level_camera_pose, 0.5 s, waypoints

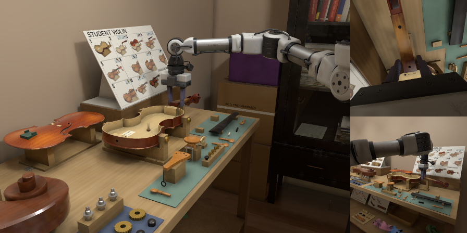R 4 366 1233, 0 100 0, 88 0 -47, 43. Base. Camera 464, 0 33 95, 100 0 0
R501592558500600500588500453043 B500500500

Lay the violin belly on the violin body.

R501588558500600500588500453043
